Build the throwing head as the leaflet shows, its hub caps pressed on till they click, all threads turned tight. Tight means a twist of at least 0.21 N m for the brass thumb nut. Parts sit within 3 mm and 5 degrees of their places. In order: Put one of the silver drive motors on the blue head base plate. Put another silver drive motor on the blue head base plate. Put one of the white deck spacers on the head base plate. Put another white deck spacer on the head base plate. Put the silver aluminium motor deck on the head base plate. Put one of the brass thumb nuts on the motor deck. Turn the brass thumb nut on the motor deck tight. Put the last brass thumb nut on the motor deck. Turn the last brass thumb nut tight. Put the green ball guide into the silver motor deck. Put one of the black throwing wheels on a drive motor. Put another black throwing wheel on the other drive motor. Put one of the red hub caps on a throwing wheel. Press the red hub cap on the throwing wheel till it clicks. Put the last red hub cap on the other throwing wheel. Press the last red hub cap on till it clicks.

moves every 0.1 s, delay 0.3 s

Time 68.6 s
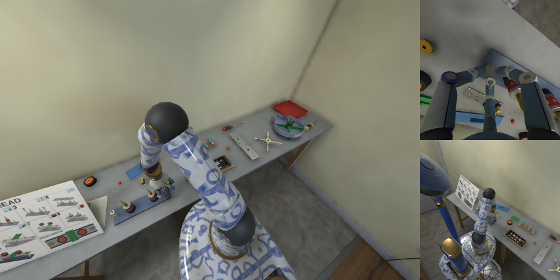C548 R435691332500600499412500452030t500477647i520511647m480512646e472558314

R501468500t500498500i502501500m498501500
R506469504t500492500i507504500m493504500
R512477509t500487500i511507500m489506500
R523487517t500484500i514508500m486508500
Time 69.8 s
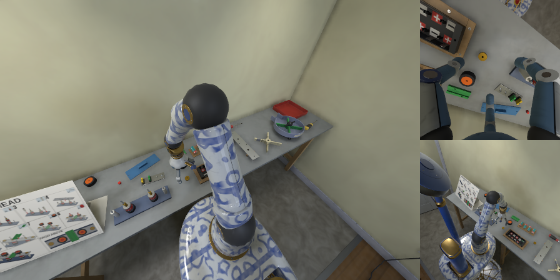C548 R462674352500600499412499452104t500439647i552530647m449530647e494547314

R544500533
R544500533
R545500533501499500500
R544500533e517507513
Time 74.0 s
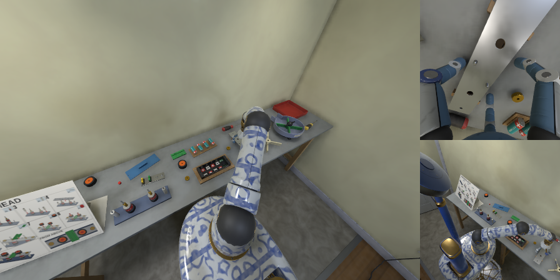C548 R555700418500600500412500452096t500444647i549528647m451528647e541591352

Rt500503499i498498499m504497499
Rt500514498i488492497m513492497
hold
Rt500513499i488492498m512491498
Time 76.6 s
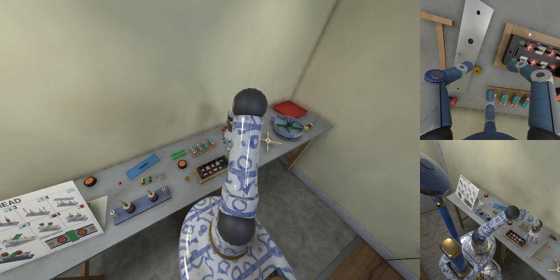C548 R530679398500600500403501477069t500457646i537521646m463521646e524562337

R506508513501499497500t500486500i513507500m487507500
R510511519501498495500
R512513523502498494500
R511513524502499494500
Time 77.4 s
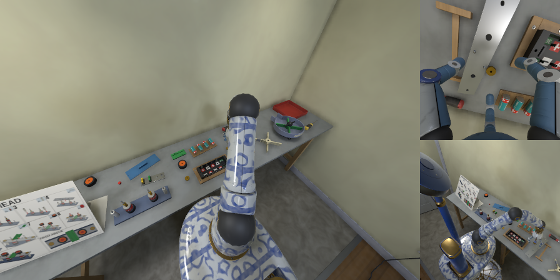C548 R536685409510600502404510475099t500442646i550528646m450529646e522571345

R501500501
hold
hold
R500500500
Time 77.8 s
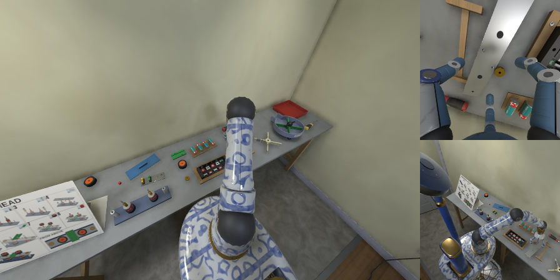C548 R538688412513599503404514474099t500442646i550528646m450529646e522574347

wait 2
R500505500
R500511500
R501519500
R501525500
R500524500
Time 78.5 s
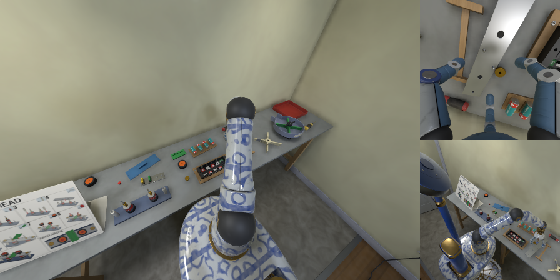C548 R538689413513599504404514474099t500442646i550528646m450529646e521575348

R500518500
R500511500
R500506500
R500503500
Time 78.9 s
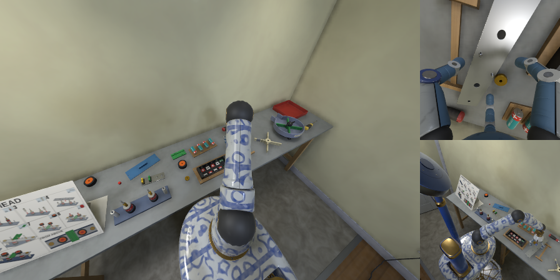C548 R538698413513599503404514474099t500442646i550528646m450529646e522580351

hold
R502501500i500501501
R504501501
R506501502
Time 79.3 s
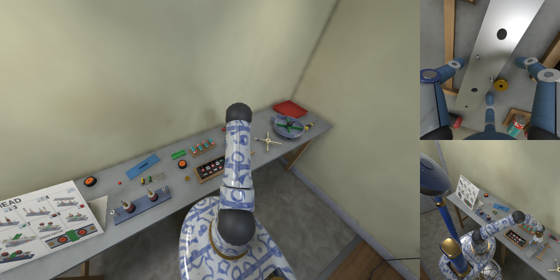C548 R538702413513599503404514474099t500442646i550528646m450529646e522583352

R507501502
R507501502
R506501502i499497500
R505501502i499496500
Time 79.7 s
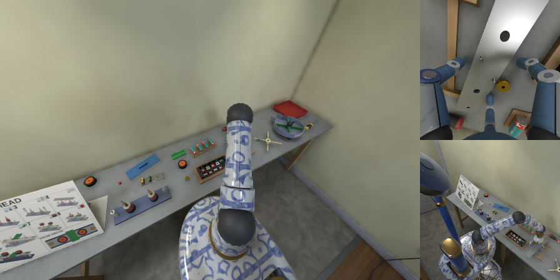C548 R540702413513599503404513475101t500442646i551532646m450529646e523583352

hold
R502501501i499496501m500499501
Ri498497501
R501500499501499502500i498497501
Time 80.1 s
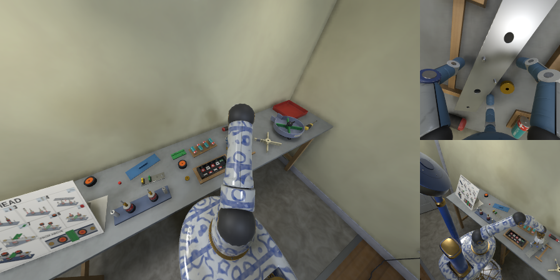C548 R542702414513599503404513474101t500442646i551530646m450530646e524584353

R500500497502498505500
R499499497503498506500m500499500
R498498497503498506500
R498499499502499504500
Ri501502499
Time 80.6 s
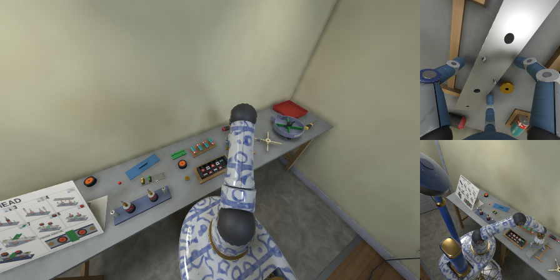C548 R542702413509599504404510473099t500442646i550528647m450529647e527583352

hold
hold
hold
R500494500
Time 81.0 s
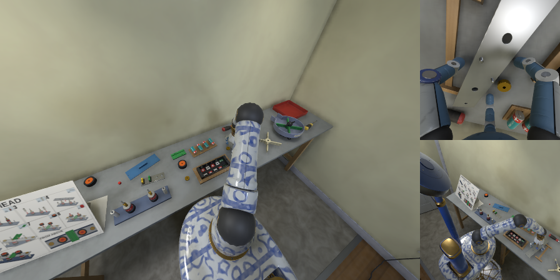C548 R541701413503600507404505472099t500442646i549527647m450529647e531582350

R499489499500501499500t500503500i497499500m502499499
R497491498500505497500t500505500i495497500m504498499
R494496498499510495500t500505500m504498500
R492500498499512493500m503499500
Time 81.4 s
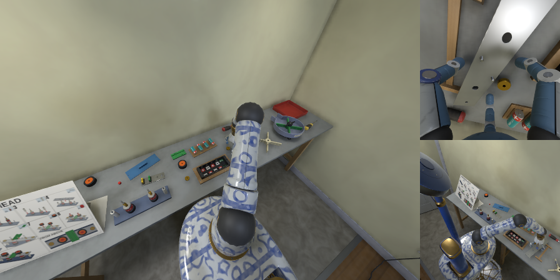C548 R541700413503600507404505472100t500442646i550529646m450529647e531581350

R493502499500511493500t500498500i499500500m501500500
R496503499500507496500t500501500i494497500m505497500
R498504499499503498500t500501500i499500500m501499500
R499505500t500503500i497498500m504498500
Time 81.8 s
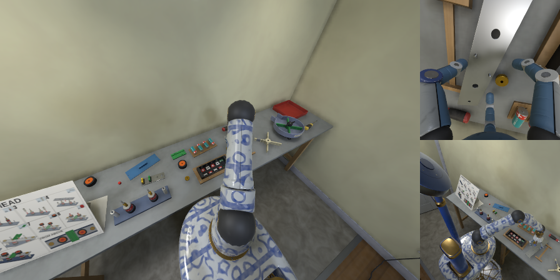C548 R539698412513599506402513486090t500447646i546526646m454527646e523579350

R499505500t500501500i502501500m499501500
R500504500
R500503500
hold
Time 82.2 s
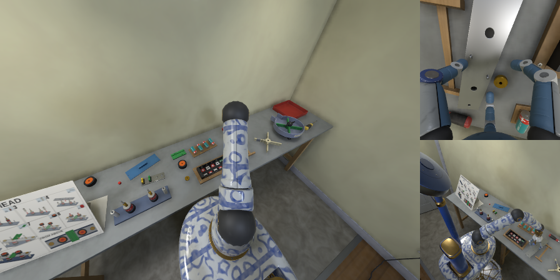C548 R538700412516599504402516491085t500448646i543525646m457525646e519581351

hold
Ri501501500
hold
hold
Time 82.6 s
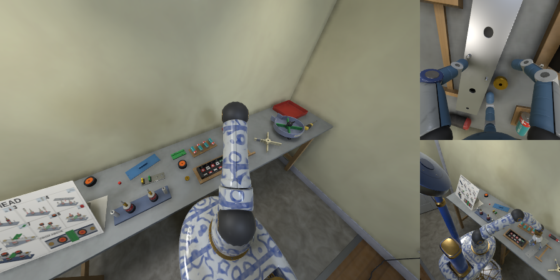C548 R538701412516599504402516491087t500448646i544526646m455526646e518582352

R501500500501500501500
R502500500501500503500
R503500500
R503499500501500502500i501500501
R501499500
hold
R501500501500501500500i499500500
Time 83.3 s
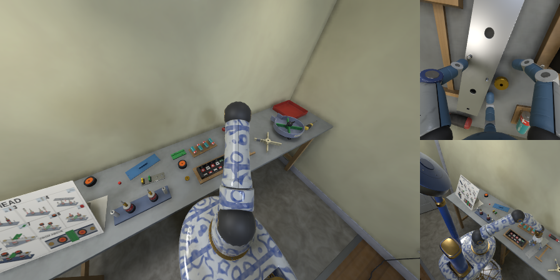C548 R538701412513599505401514491088t500448646i545526646m455526646e521581351

R502500501
R503500501500498500500
R504500502500495500500
R505500503500493499500m499499500
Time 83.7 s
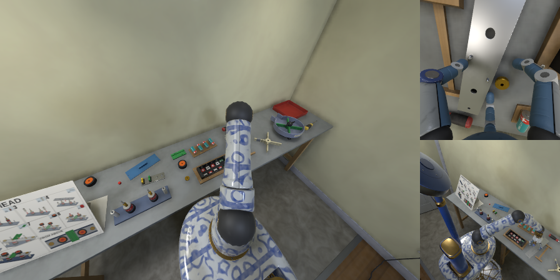C548 R539701412512599506401512491088t500448646i546526647m456526646e522581351

R505500503500491499500
R504500503500492501500
R505500503500493502500
R505501502500495504500m499499500
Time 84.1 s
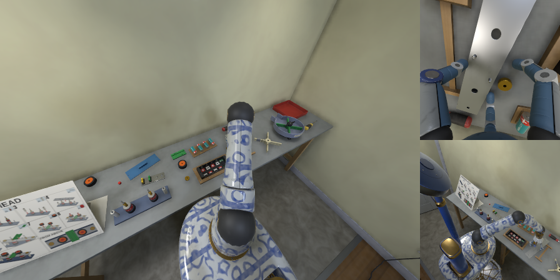C548 R540701413512599506402513485088t500448646i545527647m456527646e523581351

R503501501499498507500
R503501501498500508500m499499501
R503501501498501508500t500503500i498498499m502498500
R502501500t500508500i493495500m508495500
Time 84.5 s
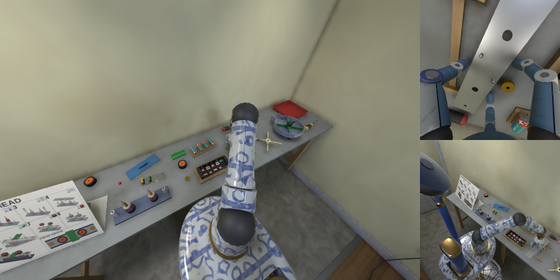C548 R542701414509599507404511475088t500448646i545527647m455526646e528582351

Rt500511500i490494500m510494500
R501500500t500502500i497498500m502498500
R501500500500501500500t500506499i494495499m506495499
Rt500512498i490491498m511491498
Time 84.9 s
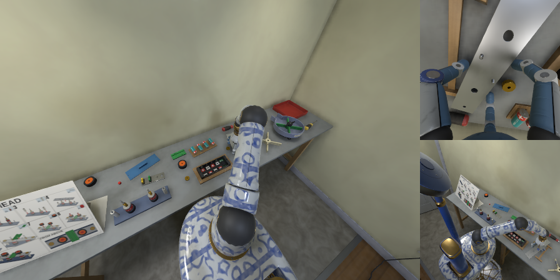C548 R543702414498600505403500475083t500451647i543525646m457525647e535585351

Rt500513498i488491497m512490497
Rt500517497i487489497m513488497
Ri490489497m510488497
Rt500516498i493489498m508488498
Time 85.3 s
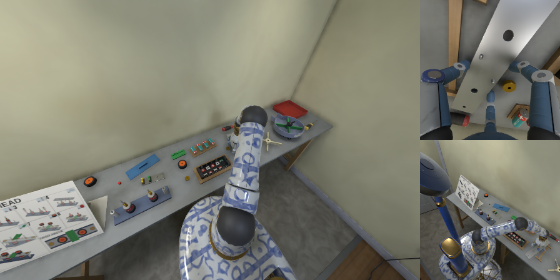C548 R543702414498600505403500475075t500452647i537523646m462524646e535585351

Ri494489498m507487498
hold
Ri494488498m506487498
R500499500
R500494500t500517497i495488498m505487498
R500487500
R500476499
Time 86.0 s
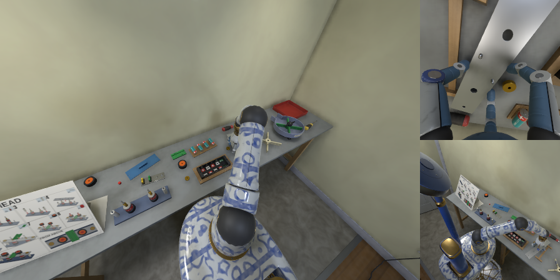C548 R543702414499600505403500475070t500452647i534522646m465523646e535585351

R498466498i497488498m504487498
R492463493500502500500
R485465487500505500500
R475475478499508500500
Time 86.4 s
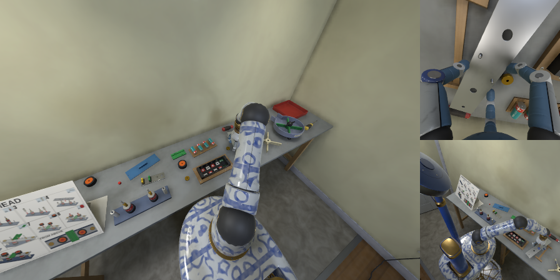C548 R543695414498600505403500476071t500451647i534521646m465522646e535581349

R467485471499510501500
R462490467499511501500e473474482
R461492464498512500500
R459493464498512500500
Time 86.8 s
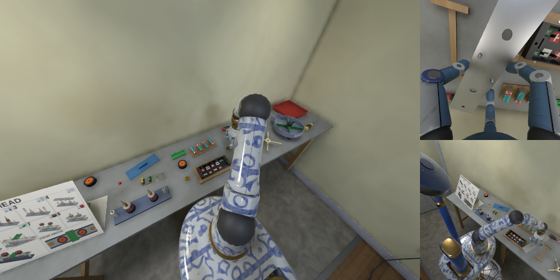C548 R535682407499600505401500484071t500451647i534521646m465521646e530569342

R460493465499512500500
R460493464499513500500
R460493464498512501500
R460493465498512501500
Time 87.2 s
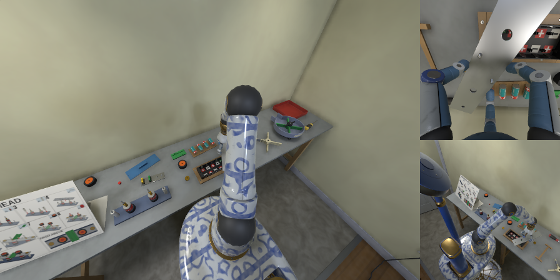C548 R517678392499600505400499502071t500451647i534521646m465521646e519558333

R460493465499512500500
R460493465499512500500
R460493465498512501500
R461493465498512501500
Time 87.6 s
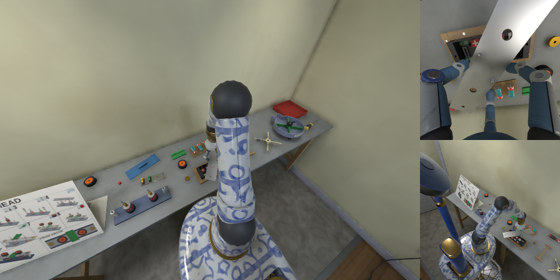C548 R499676376500600504402499522071t500451647i534521646m465521646e508550323

R460493465499512501500
R460493465499512500500
R460492464498512500500
R460492465498512501500
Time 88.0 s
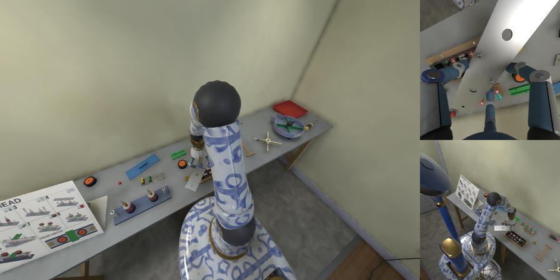C548 R484673363500600503407499537071t500451647i534521646m465521646e500546313

R461493465499513501500
R460493464499513501500
R461493465499512501500
R461493466498512500500
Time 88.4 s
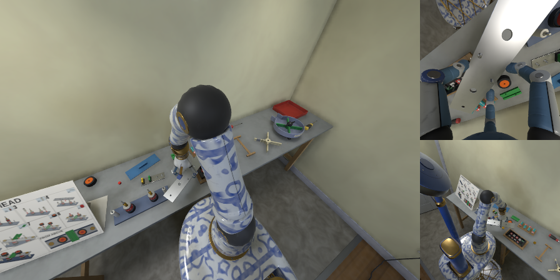C548 R464670346500600503417499556071t500451647i534521646m465521646e494543303

R461492465498512500500
R460492464499512501500i498488498
R460493464499512501500
R461493465499512501500
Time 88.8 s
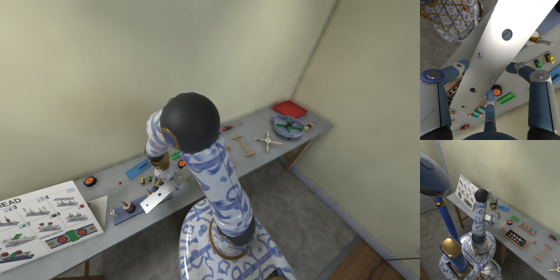C548 R446667330501600502429499571071t500451647i534521646m465521646e489542296

R461493467499512501500e483505486
R467495471499511501500
R473498475499509501500
R482505484499505501500
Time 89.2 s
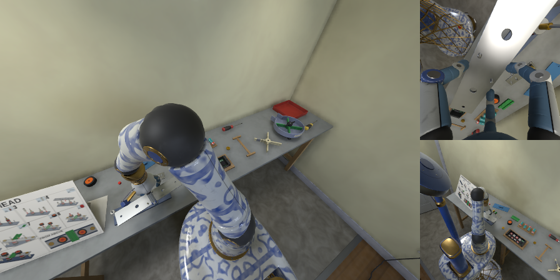C548 R428664315500600501443499582071t500450647i534520646m465521646e483544290

R490511492499503500500
R496510497
R499505499
R501502500
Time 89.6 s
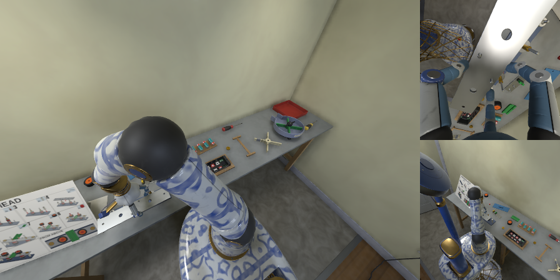C548 R418664306500600501453499588071t500450647i534520646m465521646e476546286

hold
hold
hold
hold
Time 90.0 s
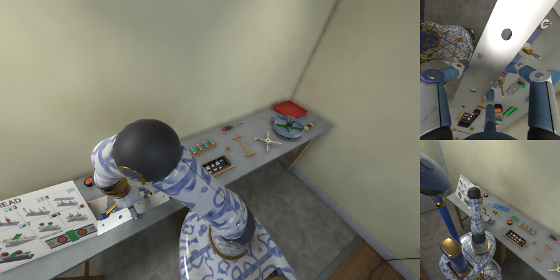C548 R417668305500600500454500589071t500450647i534520646m465521646e473548286

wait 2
R498499504
R495499509
R491499517
R487499524
R485500528
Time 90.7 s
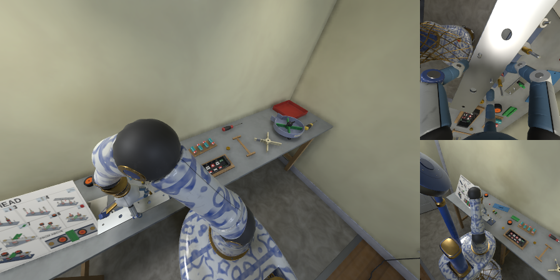C548 R416668306500600500454500589071t500450647i534520646m465521646e473548287

R484500528499500501500
R487501523
R492503516
R497509508
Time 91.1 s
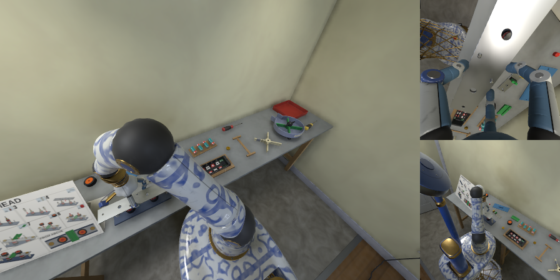C548 R412668315500600500454500589071t500450647i534520646m465521646e469551291

R499515503
R500517500
R500514499
R500509499500500500500
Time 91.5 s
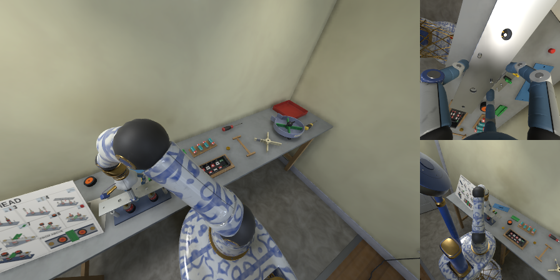C548 R408671323500600499454501589071t500450647i534520646m465521646e465555296

R500505500
hold
hold
hold
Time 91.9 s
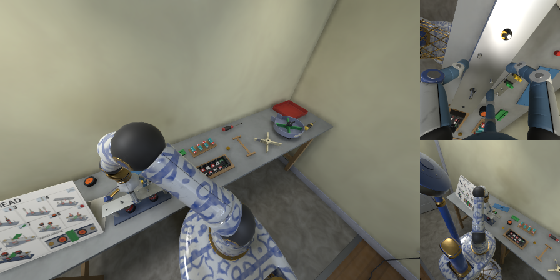C548 R408677323500600499454501589071t500450647i534520646m465521646e462558297

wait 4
R501500500
R501502500
R501503500
R501504500
R501505500
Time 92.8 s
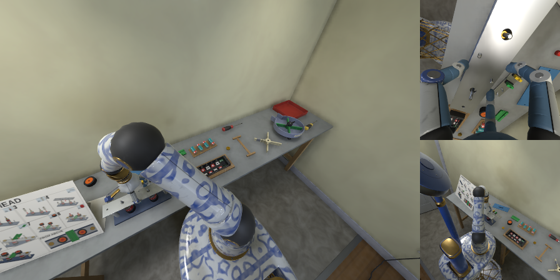C548 R408677323500600499454500589071t500450647i534520646m465521646e461558297

R500505500
R500504500
R500504500
R500505500
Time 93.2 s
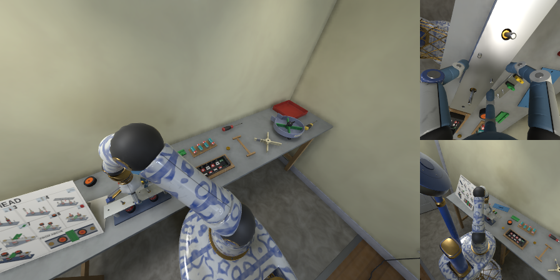C548 R408680323500600499454501589071t500450647i534520646m465521646e461559297

R500505500
R500505500
R501504500
R500504500
